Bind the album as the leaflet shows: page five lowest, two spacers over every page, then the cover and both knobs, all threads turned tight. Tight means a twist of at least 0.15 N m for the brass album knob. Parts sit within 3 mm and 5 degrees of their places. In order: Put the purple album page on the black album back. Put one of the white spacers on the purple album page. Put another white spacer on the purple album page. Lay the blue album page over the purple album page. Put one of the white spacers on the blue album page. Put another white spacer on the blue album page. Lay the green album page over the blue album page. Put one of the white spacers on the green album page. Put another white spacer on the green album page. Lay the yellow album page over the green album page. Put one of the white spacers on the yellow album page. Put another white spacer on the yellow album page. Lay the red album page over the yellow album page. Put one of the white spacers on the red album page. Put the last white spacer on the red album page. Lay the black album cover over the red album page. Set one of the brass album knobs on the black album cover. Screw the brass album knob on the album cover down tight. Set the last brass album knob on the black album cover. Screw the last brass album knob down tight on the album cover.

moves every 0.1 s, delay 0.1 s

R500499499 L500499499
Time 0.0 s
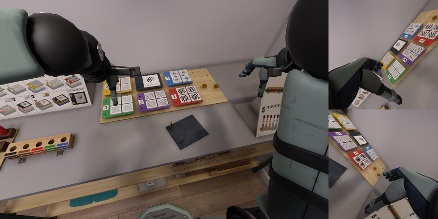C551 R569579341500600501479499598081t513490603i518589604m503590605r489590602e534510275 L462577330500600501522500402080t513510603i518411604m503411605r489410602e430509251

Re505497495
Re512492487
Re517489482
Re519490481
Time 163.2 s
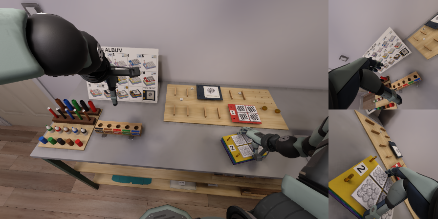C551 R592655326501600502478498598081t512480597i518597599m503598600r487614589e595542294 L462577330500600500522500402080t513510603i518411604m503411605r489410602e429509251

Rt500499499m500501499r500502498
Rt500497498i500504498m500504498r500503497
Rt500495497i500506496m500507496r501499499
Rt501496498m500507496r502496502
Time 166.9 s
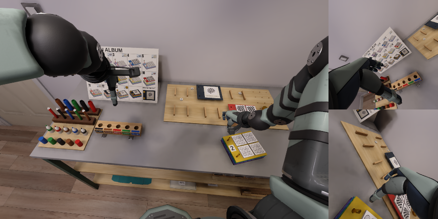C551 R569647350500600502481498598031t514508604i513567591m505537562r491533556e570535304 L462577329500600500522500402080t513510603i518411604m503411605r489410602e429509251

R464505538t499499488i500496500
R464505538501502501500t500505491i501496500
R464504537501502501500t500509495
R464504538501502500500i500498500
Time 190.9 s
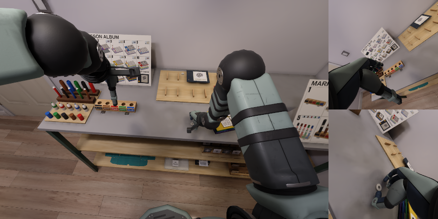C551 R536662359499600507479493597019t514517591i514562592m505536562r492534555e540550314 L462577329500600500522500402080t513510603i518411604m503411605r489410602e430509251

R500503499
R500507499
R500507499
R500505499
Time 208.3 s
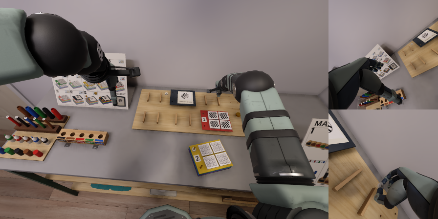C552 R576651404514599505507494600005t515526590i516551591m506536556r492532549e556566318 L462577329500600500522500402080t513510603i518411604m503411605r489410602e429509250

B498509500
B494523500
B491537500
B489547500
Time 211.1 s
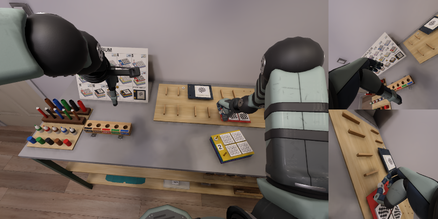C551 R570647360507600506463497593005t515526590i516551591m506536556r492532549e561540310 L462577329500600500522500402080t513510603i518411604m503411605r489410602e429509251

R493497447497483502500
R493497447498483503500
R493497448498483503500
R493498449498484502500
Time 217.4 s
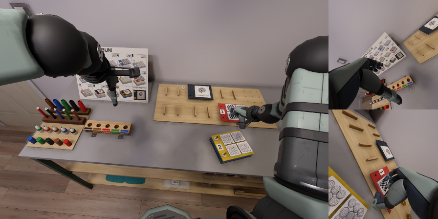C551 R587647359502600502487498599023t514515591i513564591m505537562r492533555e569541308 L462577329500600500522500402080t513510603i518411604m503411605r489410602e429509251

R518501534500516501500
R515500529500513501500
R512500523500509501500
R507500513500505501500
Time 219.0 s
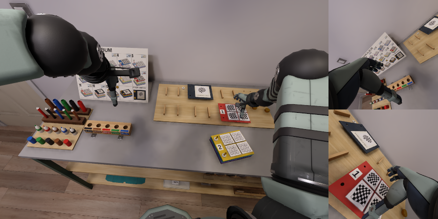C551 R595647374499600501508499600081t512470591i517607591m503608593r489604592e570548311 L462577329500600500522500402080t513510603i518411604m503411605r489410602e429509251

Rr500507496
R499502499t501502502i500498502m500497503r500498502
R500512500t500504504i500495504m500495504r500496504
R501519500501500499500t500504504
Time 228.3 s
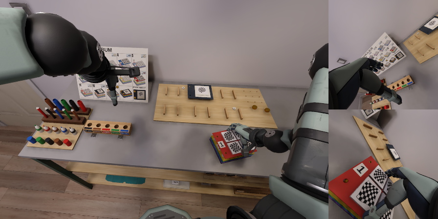C551 R578648327499600502477498597081t513479597i518595601m503597601r488609592e577537303 L462577329500600500522500402080t513510603i518411604m503411605r489410602e429509251

R500502499501500500500
R500503499
R499503499
hold
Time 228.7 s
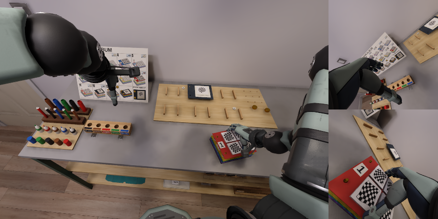C551 R578650327499600503477497597081t513479597i518595601m503597601r488609592e578539304 L462577329500600500522500402080t513510603i518411604m503411605r489410602e429509251

hold
hold
R499501498
R500503499
R500505499
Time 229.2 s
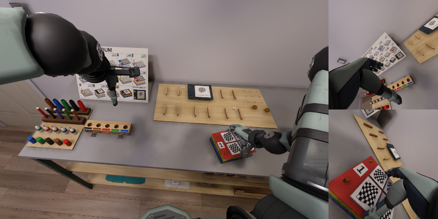C551 R578651327499600503477497597081t513479597i518595601m503597601r488609592e578540304 L462577329500600500522500402080t513510603i518411604m503411605r489410602e429509251

R499505499
R499502499
R500500499
hold
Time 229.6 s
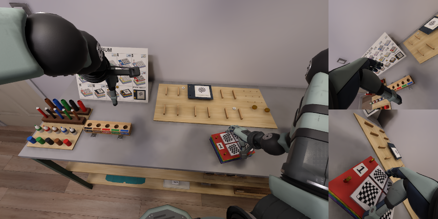C551 R578653327499600503477497597081t513479597i518595601m503597601r488609592e579541305 L462577330500600500522500402080t513510603i518411604m503411605r489410602e429509251

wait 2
Rt500504502i500497501m500497501r500503498
Rt500501500i500499500m500499500r500501500
Rt500499500i500501500m500501500
Rt499499499m500501499r500499500
Rt500498499i500501500m500501499r500500499
Rt499498499i500501499m500502499r500501498
Rt500496497i500504497m500504497r500504496
Rt500496497i500507494m500506496r501501498
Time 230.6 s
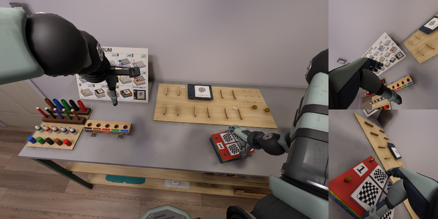C551 R578653327499600503477497597081t512476596i518597600m504599600r488611591e579542305 L462577330500600500522500402080t513510603i518411604m503411605r489410602e429509251

Rt500498498r501497501
Ri500504497m500503498r501495502
Rr501496502
Rr501497501
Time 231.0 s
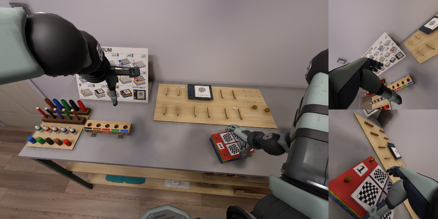C551 R578653327499600503477497597081t512473593i518604594m504605596r489608591e579542305 L462577329500600500522500402080t513510603i518411604m503411605r489410602e429509251

Rr501498501
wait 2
R499491499
R499483499
R499479499
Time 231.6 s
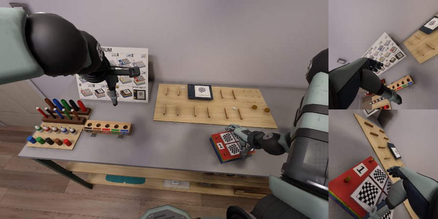C551 R578649327499600503477497597081t512473593i518604594m504605596r490606592e577538303 L462577329500600500522500402080t513510603i518411604m503411605r489410602e429509251

R499479498
R499486499
hold
hold
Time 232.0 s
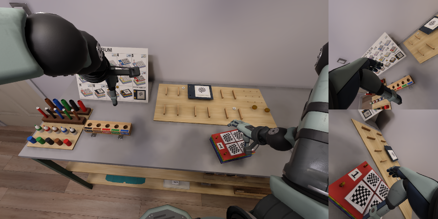C551 R578643327499600503477497597081t512473593i518604594m504605596r490606592e575533301 L462577330500600500522500402080t513510603i518411604m503411605r489410602e429509251

hold
hold
R499499498t500502502i499498502m500494502r500498501
Rt500506505i497493505m500468503r499483506
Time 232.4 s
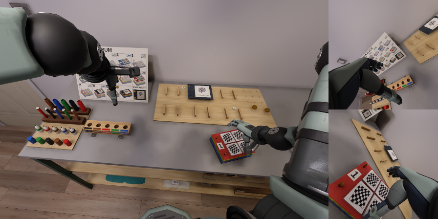C551 R578644327499600503477497597081t512474594i518604595m504603596r490605592e575533301 L462577329500600500522500402080t513510603i518411604m503411605r489410602e429509251

Rt501511507i496488508m500443487r500445498
Rt502513507i496487507m501445471r501435476
Rt501510505m503467467r503453461
Rt500506503
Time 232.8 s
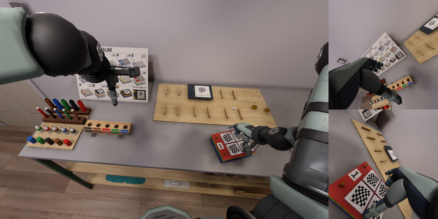C551 R578644327499600503477497597069t513485601i513592603m504543578r490543581e575533301 L462577330500600500522500402080t513510603i518411604m503411605r489410602e429509251

hold
Rm500499496r500499494
Rr500500495
hold
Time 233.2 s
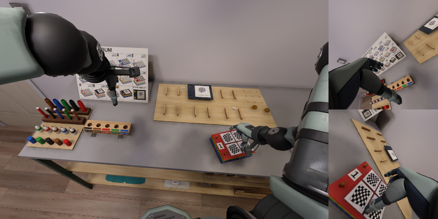C551 R578644327499600503477497597061t513489603i513589603m505537563r492534558e575533301 L462577330500600500522500402080t513510603i518411604m503411605r489410602e429509251

R500499501t500502501i500493502
R504501510500501500500t500505501i500488497
R508503521500502500500t500508501i500486492
R511505531501503500500t500510497i500489488
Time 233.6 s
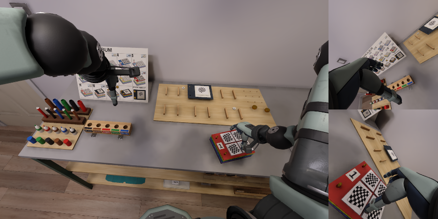C551 R580644332499600503478497598050t513493604i513576601m505537562r492534555e574534303 L462577330500600500522500402080t513510603i518411604m503411605r489410602e429509251

R514507537501504500500t499510494i500491491
R515507541501505500500i501491495
R516507543501505500500i501492498
R516507544501505499500t500500490i500497499
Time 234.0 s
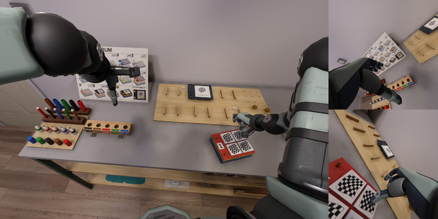C551 R586647348499600504484496599032t513506605i513565592m505537562r492534555e572540307 L462577329500600500522500402080t513510603i518411604m503411605r489410602e429509251

R516507544501506499500t499501490i500497500
R516506544502506500500t500505491
R516506543502505500500t501508495
R515506539501504500500
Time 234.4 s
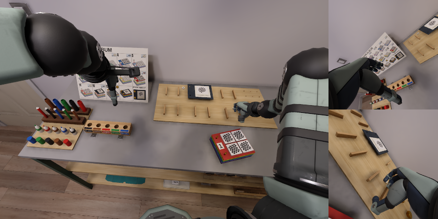C551 R593651368499600505493495600027t513509592i514561591m505537562r492534555e574550311 L462577329500600500522500402080t513510603i518411604m503411605r489410602e429509251

R512505534501504500500
R510504528501503499500t501504500
R507502520501502499500
R504500510
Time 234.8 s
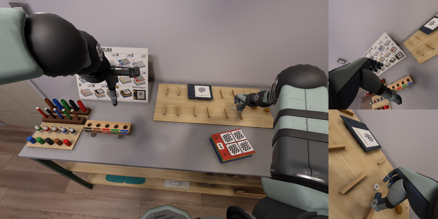C551 R598654383500600506498494600021t514515591i514561592m505537562r492534555e576560313 L462577329500600500522500402080t513510603i518411604m503411605r489410602e429509250

Rt499500499i500498499
Rt500499500i500501500
Rt500501500i500501500
R499500499
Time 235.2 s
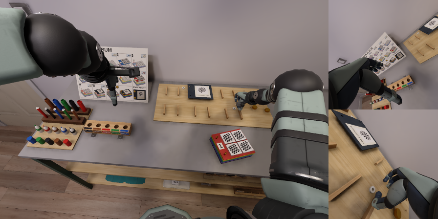C551 R599654385500600506498494600020t514516591i514561591m505537562r492534555e576561313 L462577329500600500522500402080t513510603i518411604m503411605r489410602e429509250

R498508499
R499517498501501500500
R499518498
R499514499
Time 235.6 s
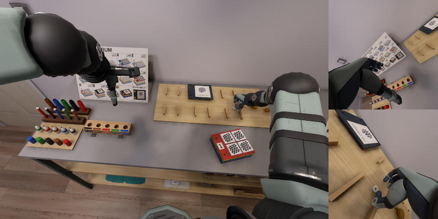C551 R599660385500600507499493600019t514518591i514561591m505537562r492534555e577566314 L462577329500600500522500402080t513510603i518411604m503411605r489410602e429509250

R499509499
R499506498
R499503498
hold
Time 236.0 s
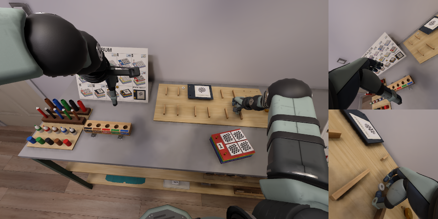C551 R599663385500600507499493600018t514518590i514561591m505537562r492534555e577568314 L462577329500600500522500402080t513510603i518411604m503411605r489410602e429509251

hold
hold
Rt501503500i500497500
Rt501506500i501493500
Rt501509501
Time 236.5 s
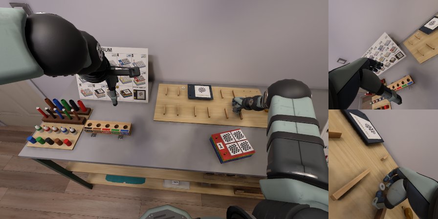C551 R599663385500600507499493600017t513519590i514560591m505537562r492534555e577569314 L462577329500600500522500402080t513510603i518411604m503411605r489410602e429509251

Rt501503501i501495500
Ri500495500
Rt501500500
Rt500501500i500498500
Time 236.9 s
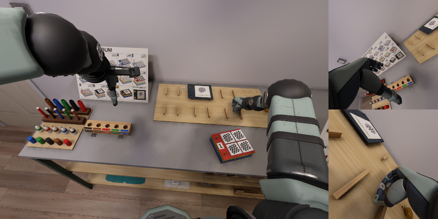C551 R599663385500600507499493600008t514524590i515553592m505537562r492534555e577569314 L462577329500600500522500402080t513510603i518411604m503411605r489410602e429509251

hold
Ri500498499
Rt501502499i501496498m500500497r500500497
hold
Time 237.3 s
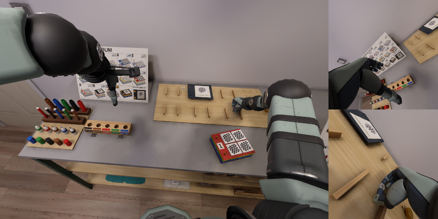C551 R599663385500600507499493600007t514525590i515552591m505537562r492534555e577569314 L462577329500600500522500402080t513510603i518411604m503411605r489410602e429509251

Rt501503500i501496499m500500497
Rm500500497r500500498
Rr500500498
Rm500500497r500500498
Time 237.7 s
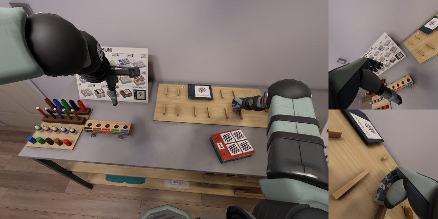C551 R599663385500600507499493600006t514525590i516551591m505537557r492534551e577569314 L462577329500600500522500402080t513510603i518411604m503411605r489410602e429509251

Rt500502499r500499499
Rm500500499
Rr500499499
Rr500499499
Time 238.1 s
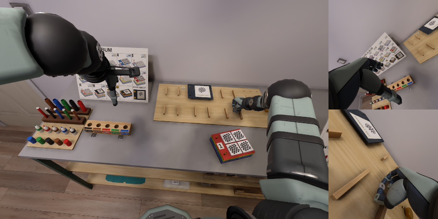C551 R599663385500600507499493600006t514526590i516551591m505537555r492533550e577569314 L462577329500600500522500402080t513510603i518411604m503411605r489410602e429509251

hold
Rt500501500r500499500
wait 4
R500496499
R500491499
R499485499
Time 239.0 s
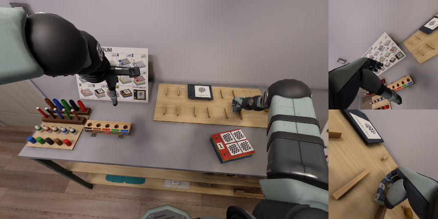C551 R599662385500600507499493600006t514525590i516551591m505537555r492532550e577567314 L462577329500600500522500402080t513510603i518411604m503411605r489410602e429509251

R498480497
R493477491500499500500
R487478483499498500500
R479483472499497500500
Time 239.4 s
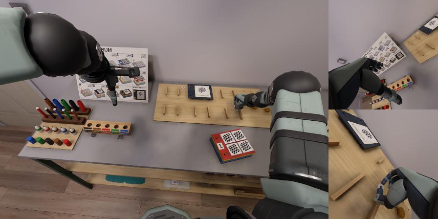C551 R597654382500600507498493600006t514525591i516550591m505537555r492532550e575557313 L462577329500600500522500402080t513510603i518411604m503411605r489410602e429509250

R473490463499496500500
R470493459499495500500
R469493459499494500500
R469493459498494500500e482479495
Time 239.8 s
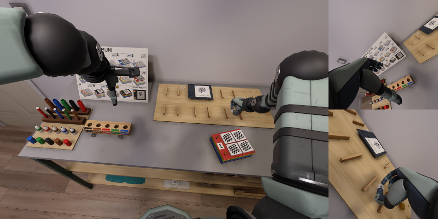C551 R586650366500600506492494599006t514525591i516550591m505537555r492532550e569544310 L462577329500600500522500402080t513510603i518411604m503411605r489410602e429509251

R470493458498494500500
R469494458498495500500
R470495459498495500500
R472496462499495500500
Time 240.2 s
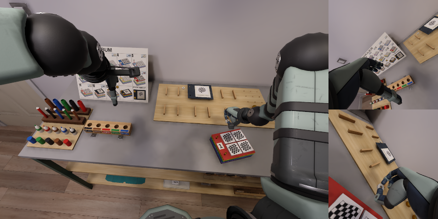C551 R572647348500600503483497599006t514525591i516550591m505537555r492532550e562536307 L462577329500600500522500402080t513510603i518411604m503411605r489410602e429509251

R475497466499496500500
R480498473499497500500
R485498480499498500500
R492499488
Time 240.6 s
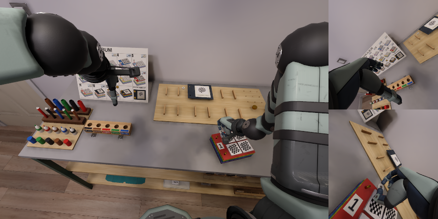C551 R562647334500600502477498597006t514525591i516550591m505537555r492532550e560533306 L462577329500600500522500402080t513510603i518411604m503411605r489410602e429509251

hold
hold
hold
hold
R496499499497499507500
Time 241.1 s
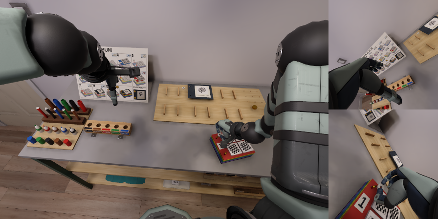C551 R561647333500600501477499597006t514525591i516550591m505537555r492532550e560533306 L462577329500600500522500402080t513510603i518411604m503411605r489410602e429509251

R494500499494499513500
R497502500496499510500
R499504500
R499505499
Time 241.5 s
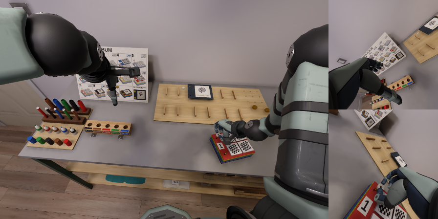C551 R559647333487599495476501597006t514525591i516550591m505537555r492532550e566535306 L462577329500600500522500402080t513510603i518411604m503411605r489410602e429509251

R499506499
R499506499
R500507499
R500506499
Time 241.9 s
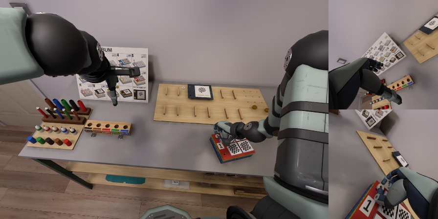C551 R560651333487599495476501597006t514525591i516550591m505537555r492532550e567538307 L462577329500600500522500402080t513510603i518411604m503411605r489410602e429509251

R499505499
R499505499t500501500
hold
hold
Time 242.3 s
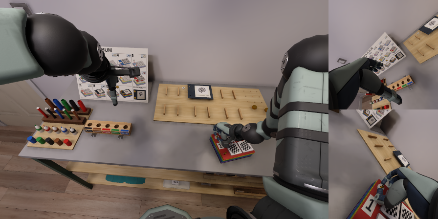C551 R559653333487599495476501597006t514525591i516550591m505537555r492532550e568540308 L462577330500600500522500402080t513510603i518411604m503411605r489410602e429509251

hold
hold
R500501498500501500500
R500502498
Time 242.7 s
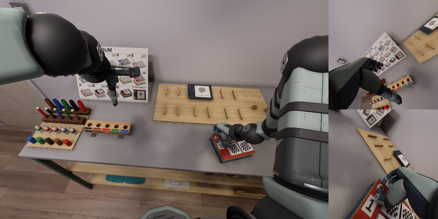C551 R559653333487599495476501597006t514525591i516549591m505537555r492532550e568540308 L462577329500600500522500402080t513510603i518411604m503411605r489410602e429509251

R500502499
hold
R500500498
hold
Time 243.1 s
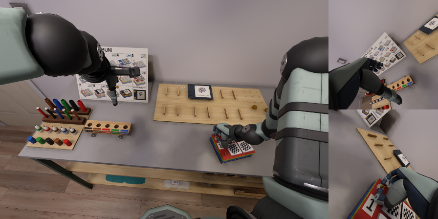C551 R560654333487599495476501597006t514525591i516550591m505537555r492532550e568541308 L462577329500600500522500402080t513510603i518411604m503411605r489410602e429509251

hold
Ri500498500
Rt500501500i500499500
Rt500499500i500501500
hold
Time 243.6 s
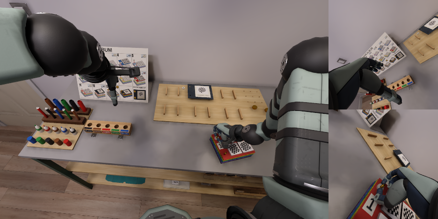C551 R560654333487599495476501597006t514525591i516550591m505537555r492532550e568541308 L462577329500600500522500402080t513510603i518411604m503411605r489410602e429509251

Rt500498500i500502500
Rt500498500
Rt500496500i500504500
Rt499495500i499507500m500500503r500501503
Rt500498500m500500505r500501504
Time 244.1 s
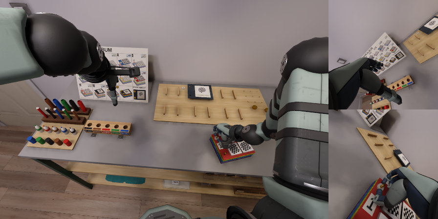C551 R560654333487599495476502597012t514521591i516554591m505537556r492532550e568541308 L462577329500600500522500402080t513510603i518411604m503411605r489410602e429509251

Ri499504500m500500505r500501504
Rt500501500m500500504r500501503
hold
hold
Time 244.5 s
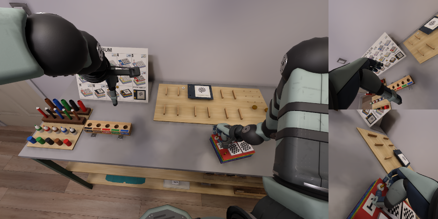C551 R560654333487599495476502597015t514520591i514559591m505536562r492533554e568541308 L462577329500600500522500402080t513510603i518411604m503411605r489410602e429509251

R499485499t499498500i499502500
R499472499
R499470499t500498500
R499475499i500501500
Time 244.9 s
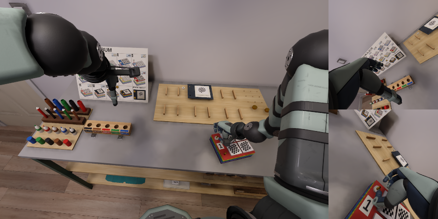C551 R560646333487599496476501597018t513518591i514560592m505536562r492534555e565532304 L462577329500600500522500402080t513510603i518411604m503411605r489410602e429509251

R499485499
R500495499
hold
hold
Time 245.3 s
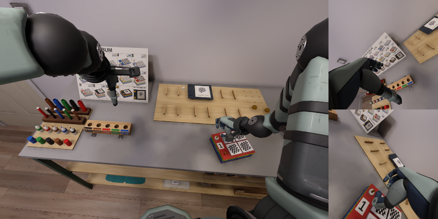C551 R560641333487599495476502597019t514518591i514561592m505536562r492534555e564529301 L462577330500600500522500402080t513510603i518411604m503411605r489410602e429509251

B500500501
B501499509
B504498525
B507496541
